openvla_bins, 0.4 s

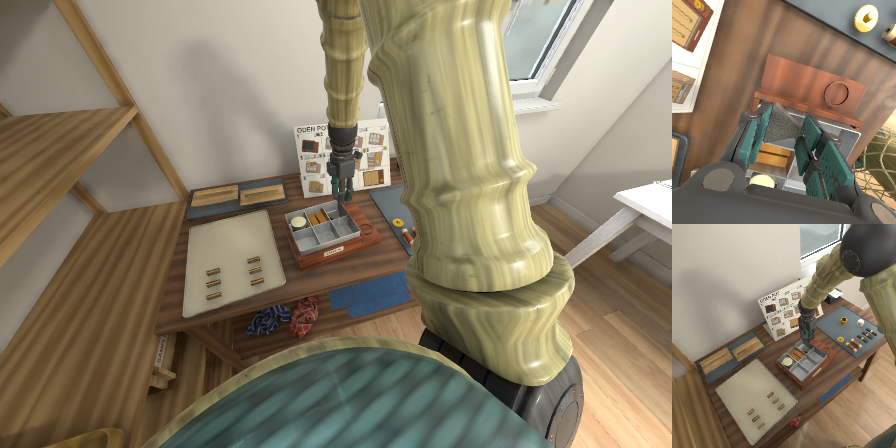R 21 -110 802, 1 69 72, 41 66 -63, 42. Head -33 46. Camera 652, 0 -70 -72

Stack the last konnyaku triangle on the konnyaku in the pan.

109 150 133 128 128 128 89 128 128
